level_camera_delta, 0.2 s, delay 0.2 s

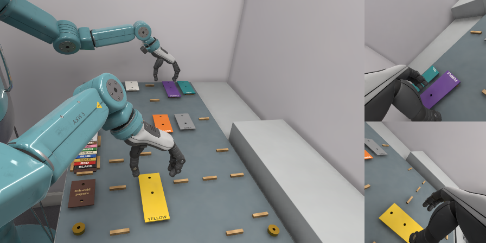R -23 408 441, 0 100 0, 97 0 24, 65, tips 15 7 124, 21 87 126, 4 87 125. L -30 440 1060, 0 100 0, -97 0 -24, 65, tips 15 -7 124, 22 -86 126, 4 -87 126. Base. Camera 512, 5 52 85, 99 -10 0

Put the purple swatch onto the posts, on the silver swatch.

R500501500500500500501t500500500i500500500m500500500 L518501504500500500501t500500500
